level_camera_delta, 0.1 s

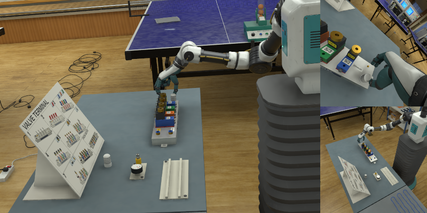R -26 719 1997, -2 100 0, -100 -2 6, 46, tips 7 18 124, 24 79 125, 7 80 125, -10 40 66, -21 39 60. Base. Camera 795, -3 36 93, 100 9 0

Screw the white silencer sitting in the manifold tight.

R513501488499500500511t512489501i500501500m500500500r500500500l500500500 B500500500
